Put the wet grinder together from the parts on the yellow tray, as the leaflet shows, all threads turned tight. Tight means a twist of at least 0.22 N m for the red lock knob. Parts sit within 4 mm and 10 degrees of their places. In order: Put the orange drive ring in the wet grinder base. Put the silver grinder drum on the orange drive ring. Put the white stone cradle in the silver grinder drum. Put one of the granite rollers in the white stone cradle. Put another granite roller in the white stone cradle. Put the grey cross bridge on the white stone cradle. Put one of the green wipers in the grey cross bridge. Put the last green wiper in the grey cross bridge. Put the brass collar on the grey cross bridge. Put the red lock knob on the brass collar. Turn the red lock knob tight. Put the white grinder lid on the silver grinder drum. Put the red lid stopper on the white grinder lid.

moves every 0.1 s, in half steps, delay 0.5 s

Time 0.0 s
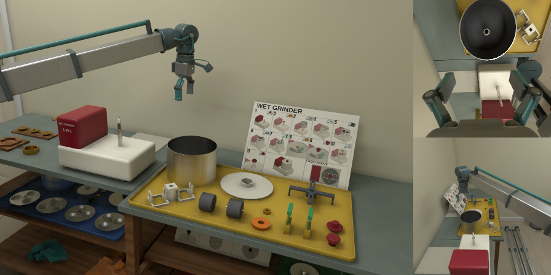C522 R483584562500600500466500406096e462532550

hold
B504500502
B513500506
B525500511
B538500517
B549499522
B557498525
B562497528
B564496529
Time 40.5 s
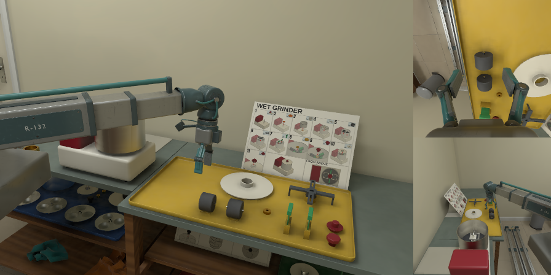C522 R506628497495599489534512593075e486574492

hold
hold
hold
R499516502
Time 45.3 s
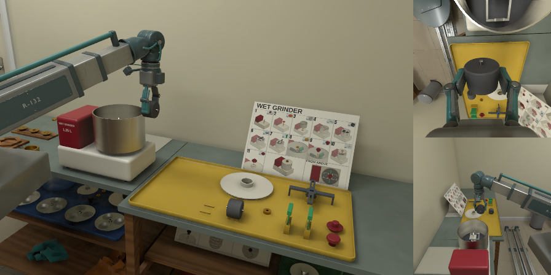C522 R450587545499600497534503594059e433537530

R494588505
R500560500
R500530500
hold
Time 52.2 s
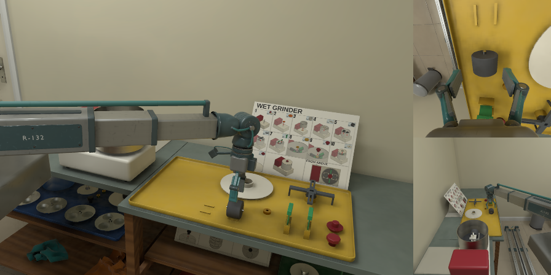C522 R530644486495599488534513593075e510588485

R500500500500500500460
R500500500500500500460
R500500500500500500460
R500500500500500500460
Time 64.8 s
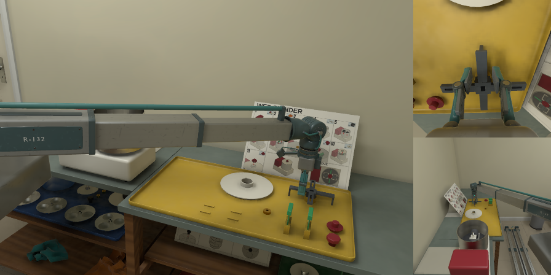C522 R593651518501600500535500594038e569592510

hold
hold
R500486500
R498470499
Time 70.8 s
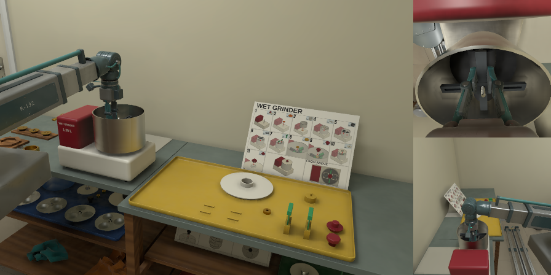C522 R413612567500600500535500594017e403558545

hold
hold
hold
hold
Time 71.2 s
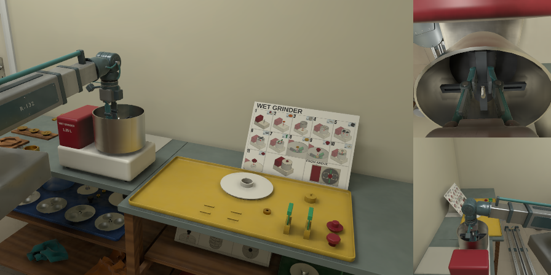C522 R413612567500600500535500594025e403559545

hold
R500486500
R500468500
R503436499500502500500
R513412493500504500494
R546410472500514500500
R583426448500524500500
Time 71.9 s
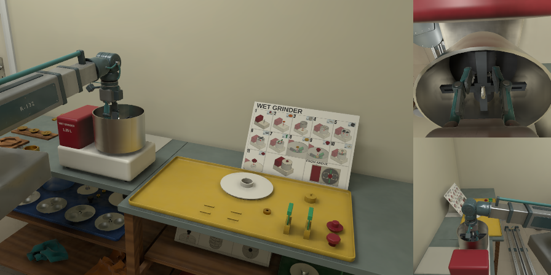C522 R413612567500600500535500594038e403559545

R616458429500532500500
R629484421500536500500
R634500420498538499500
R634506418498540499500
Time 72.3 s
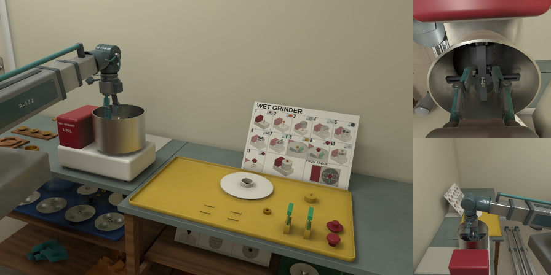C522 R413603567500600500535500594038e403551544

R636510419498540499500
R637514417500538500500
R636516419500538500500
R636518419501538498500
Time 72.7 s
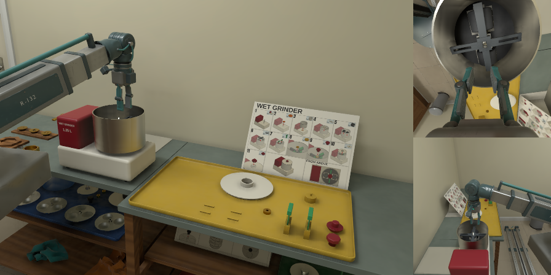C522 R434593555500600501553499585032e423543533

R634520418499538497500
R634520418499538497500
R634520418498538499500
R636522421498540499500
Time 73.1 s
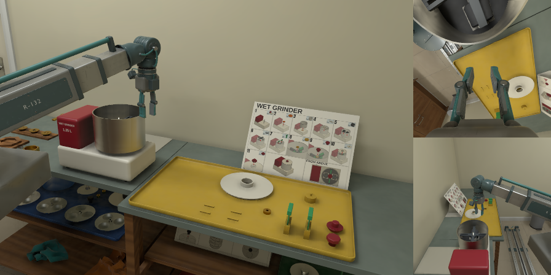C522 R458595540499600500572500570032e444545521

R634524418498538499500
R634524420499538497500
R634524420501538498500
R634526420501538498500
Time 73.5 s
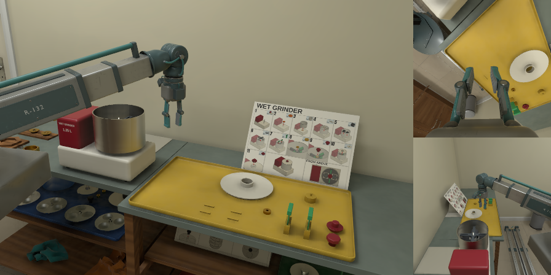C522 R481598526500600500586500551032e465547510

R634526420500538500500
R632528418498538499500
R632528420498538499500
R632528420499538497500
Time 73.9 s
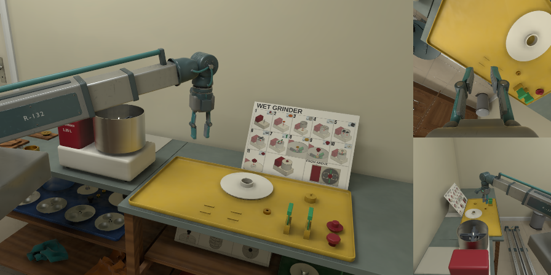C522 R505602511500600500596500529032e486550499

R634528420501538498500
R632534420501538498500
R629544423500536500500
R621558427498534499500
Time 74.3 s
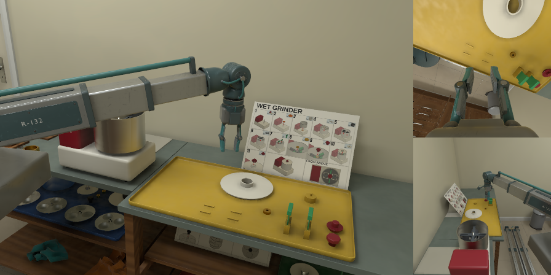C522 R529607497499600500600501506032e509554487

R598574440498528499500
R572584457500522500500
R541574477
R518556489
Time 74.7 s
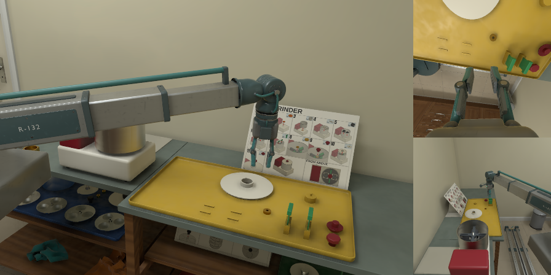C522 R553613483500600501599500483032e531559475

R504530495
hold
R500502500
hold
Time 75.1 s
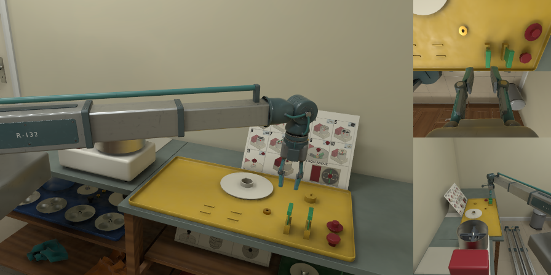C522 R569626473499600500594501467032e546571468

hold
R500508500
R498518499499502497500
R498534499
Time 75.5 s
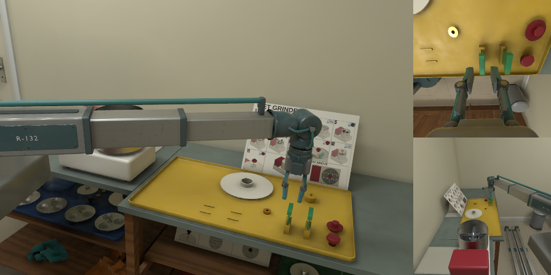C522 R570631472500600500594500466032e546575467

R498546499
R500544500
R500534500
R500518500
hold
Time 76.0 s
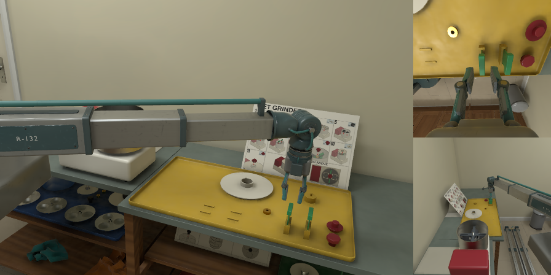C522 R570633472500600500594500465032e545577468

hold
R500500500500500500468
hold
hold
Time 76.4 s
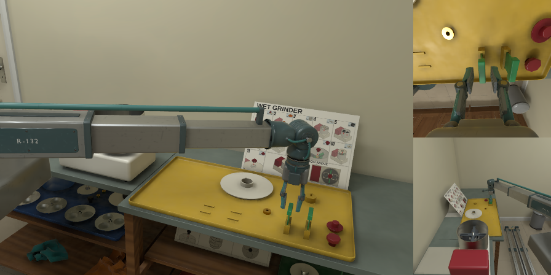C522 R570640472501600500594499465032e545583468

hold
hold
hold
hold
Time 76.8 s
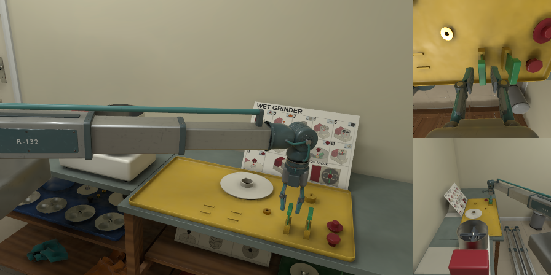C522 R570641472501600500594499465032e545583468

hold
R500488500
R500472500
R497440501
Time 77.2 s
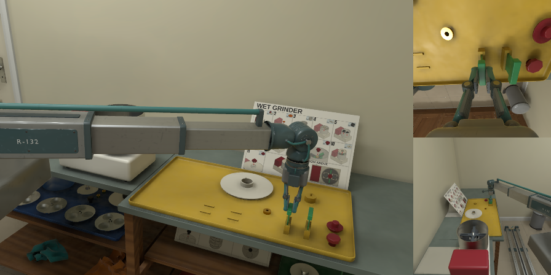C522 R570641472501600500594499465012e545583468

R492412506
R471392520
R446388540
R419398559
R403412570
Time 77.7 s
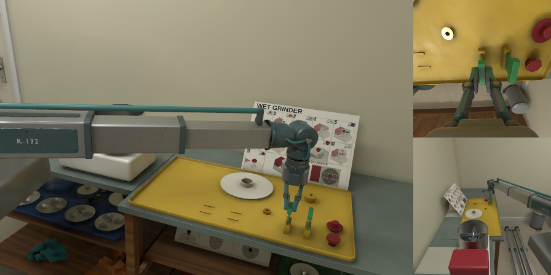C522 R570638472501600500594499465012e545579468

R392430577
R387442582
R386448584
R383450585
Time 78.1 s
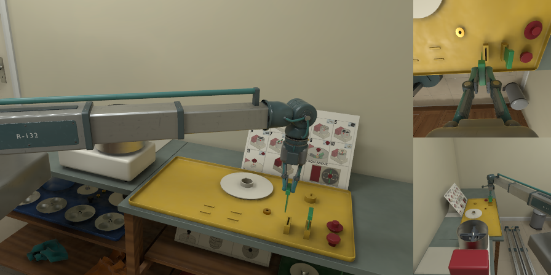C522 R564619476501600500594499465012e537562473

R385450586
R383450585
R384450583
R384450583
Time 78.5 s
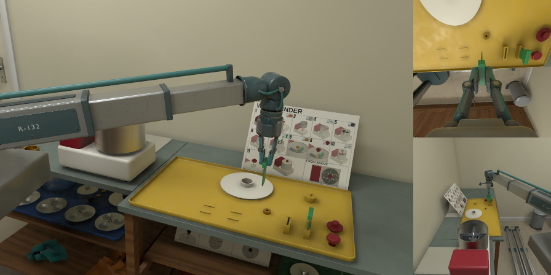C522 R548608488501600500594499465012e523554482

R383452585
R383454585
R383456585
R383458585
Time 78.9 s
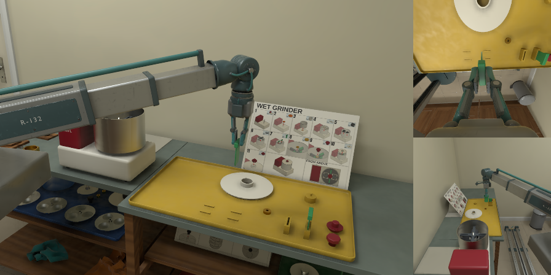C522 R527599503501600500594499465012e504547494

R381460587501498503500
R381462587
R381464587
R380466588
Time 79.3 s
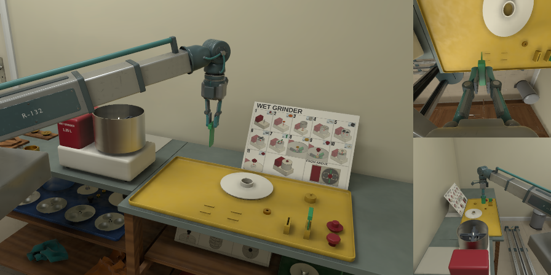C522 R504589520501600500594499465012e480538510

R380468588
R378472588
R378476588
R378480588
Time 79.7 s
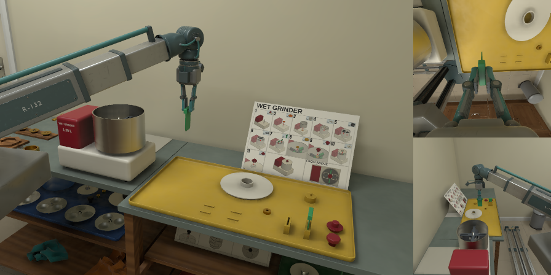C522 R483582535501600500594499466012e462532522

R378484590
R380490590
R380504588
R388524583
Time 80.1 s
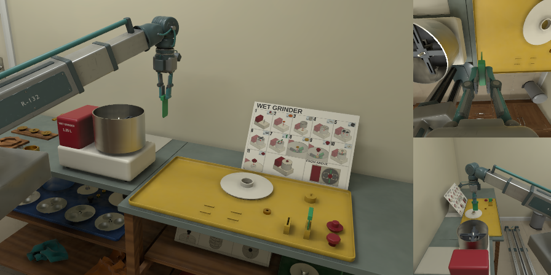C522 R462577551501600500594499466012e443528536

R416554562
R448578538
R478576516
R492556506
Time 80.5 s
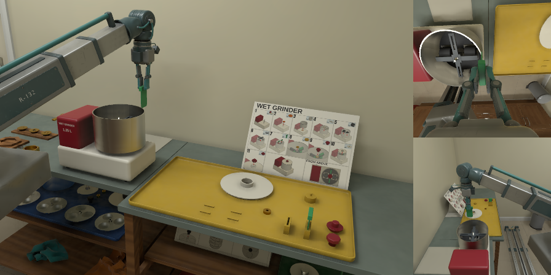C522 R440574567501600500594499466012e425526549

R499530502
hold
hold
hold
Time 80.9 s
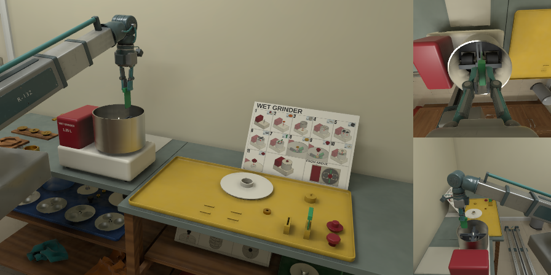C522 R426582577501600500594499466012e416532556

hold
R501506498
R501516498498500499500
R500526500
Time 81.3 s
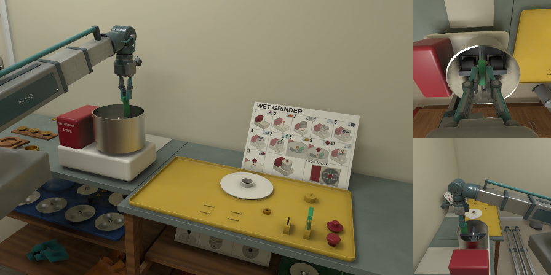C522 R425589578500600500594500466012e415539556

R500534500
R500546500
R500556500
R500562500
R500560500
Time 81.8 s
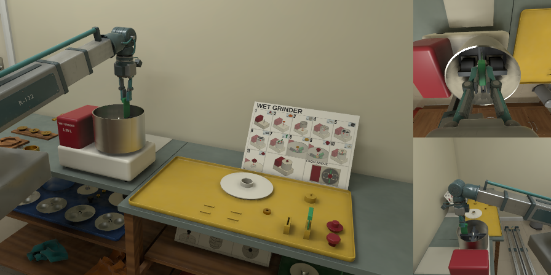C522 R426591578500600499594499466012e415541556

R500548500
R500534500
hold
hold
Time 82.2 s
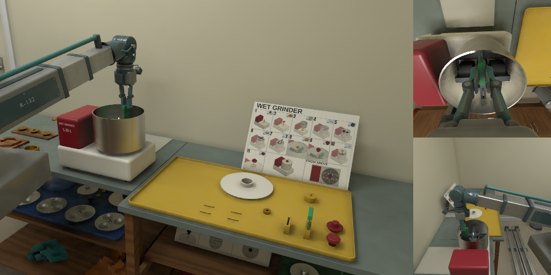C522 R426601578500600499594499466012e415549556

R500502500
hold
hold
R500500500500500500520
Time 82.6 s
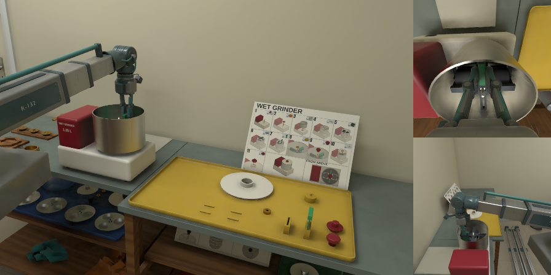C522 R426608578500600499594499466012e414555556

hold
hold
hold
hold
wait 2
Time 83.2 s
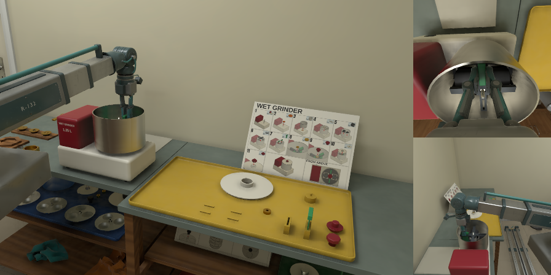C522 R426608578500600499594499466012e414555556

hold
R500486500
R501470498
R506440495
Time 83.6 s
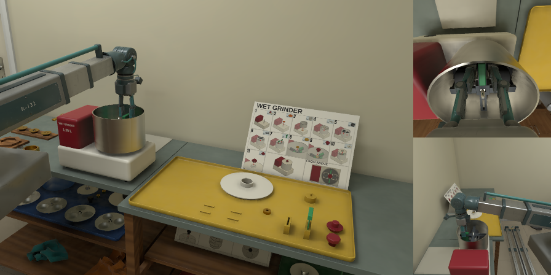C522 R426608578500600499594499466032e414555556

R517418486
R551420465
R585440441
R612468422
R623488415
R625502413
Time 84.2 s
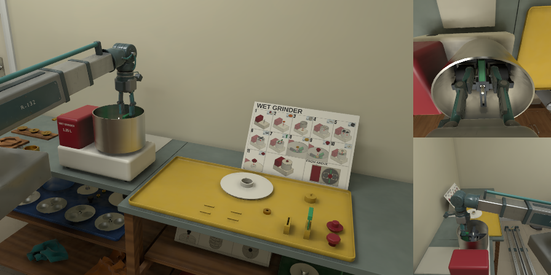C522 R426601577501600499594499466032e415547555

R625508413
R626512411
R626514411
R626514411
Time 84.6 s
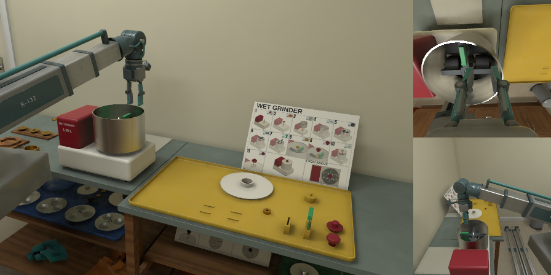C522 R441591567500600500594500466032e430541545

R625516413
R625516413
R625518413
R625520413
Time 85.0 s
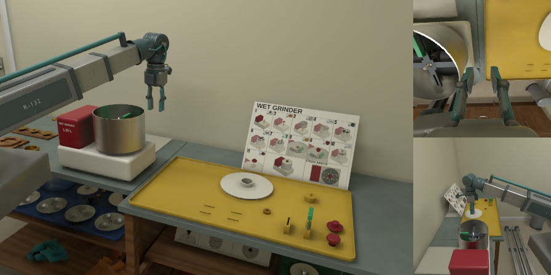C522 R463593551500600500594500466032e449542532

R625522413
R625522413
R625522413
R625524413
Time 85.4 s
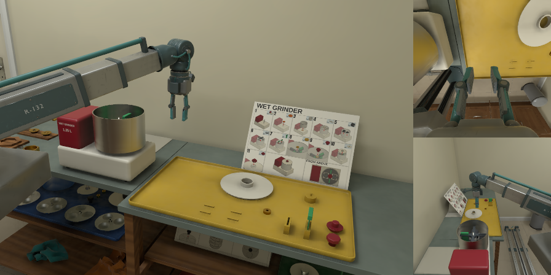C522 R485595536500600500594500466032e469544519

R625526413
R625526413500500500500
R623526413
R623526415
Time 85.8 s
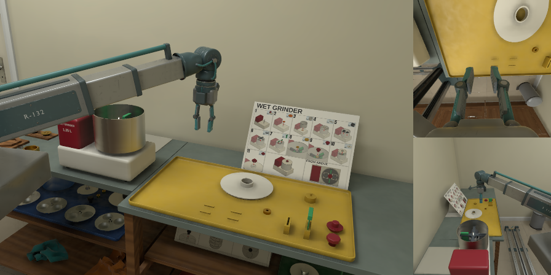C522 R508599520500600500594500466032e489547507

R623526415
R625526415
R625528413
R625530413
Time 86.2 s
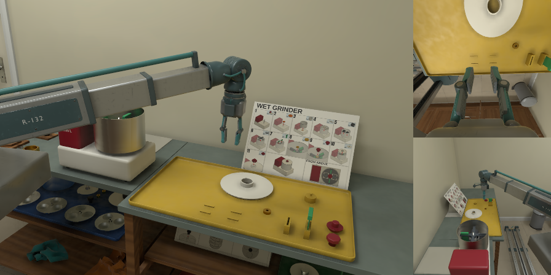C522 R530604505500600500594500466032e510551494

R623534415
R618544417
R610560423
R589576437
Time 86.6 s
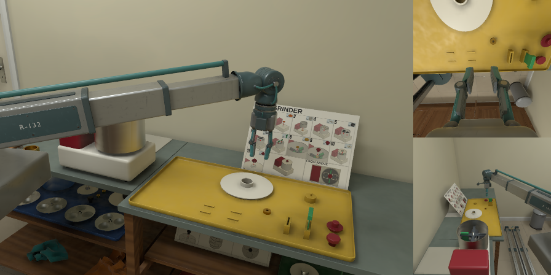C522 R552608490500600500594500466032e531555481

R564582455
R537572476501500498500
R516552488
R504530495
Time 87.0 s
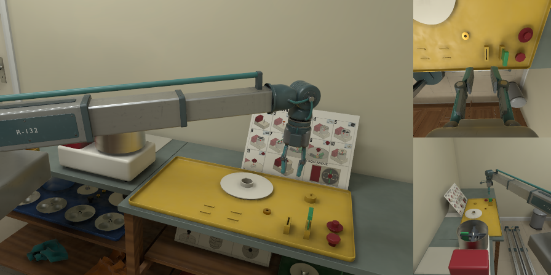C522 R574615475500600500594500466032e552562469

hold
hold
hold
R499508502
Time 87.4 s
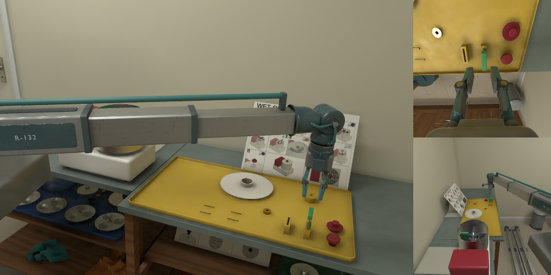C522 R584627467500600500594500466032e560571464

R499518502
R498536499
R498546499
R497546497499502502500
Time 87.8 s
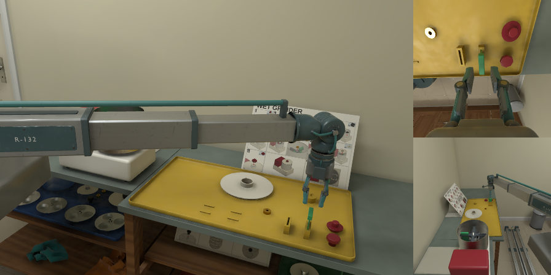C522 R585631467500600500594500466032e560574463

R498534499
R500518500
hold
hold
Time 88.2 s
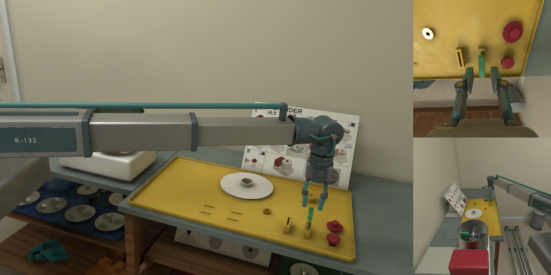C522 R584636467500600500594500466032e560579463

R500500500500500500468
hold
hold
hold
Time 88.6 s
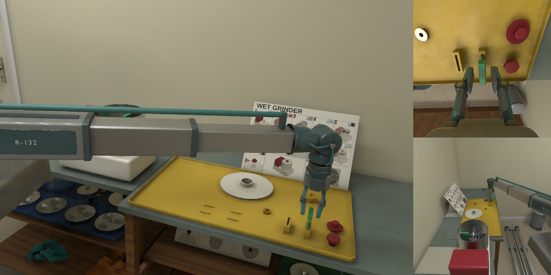C522 R584641467500600500594500465032e560583463

hold
hold
hold
hold
R500486500
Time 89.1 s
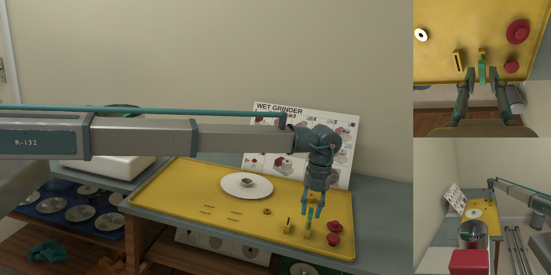C522 R584641467500600500594500465016e560583463

R500468500
R497436501
R488408505
R462388520
R431386533
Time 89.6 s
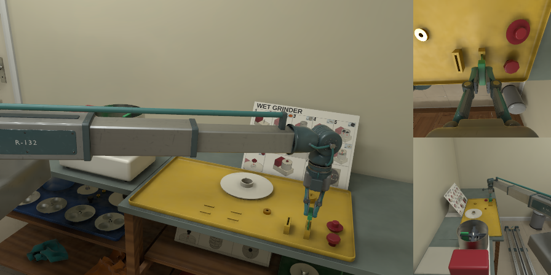C522 R584641467500600500594500465012e560583463

R403400549
R384416558
R373434563
R369442564
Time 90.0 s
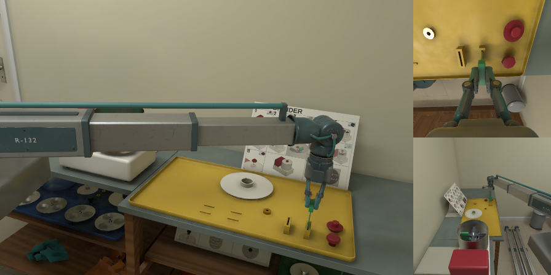C522 R584631467500600500594500465012e559575463

R367448565
R366450567500498500500
R366452567
R366450567
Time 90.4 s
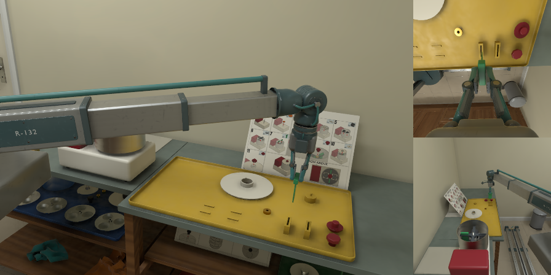C522 R566611476500600500594500465012e539556472

R368452568
R366452567
R366454567
R364454567
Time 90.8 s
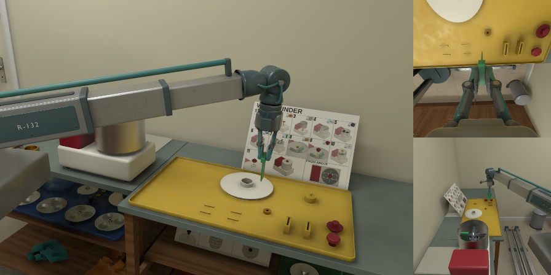C522 R543602488500600500594499466012e516548482

R366456567
R366458567
R365460569
R363462569
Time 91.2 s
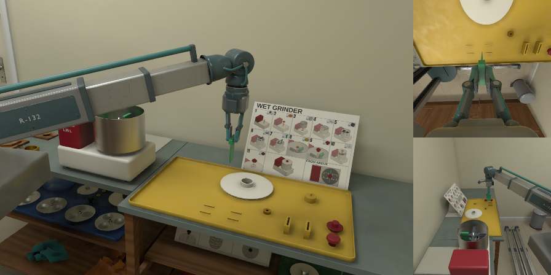C522 R519593500501600499594499466012e493541492

R363464569
R362466568
R362470568
R361472570
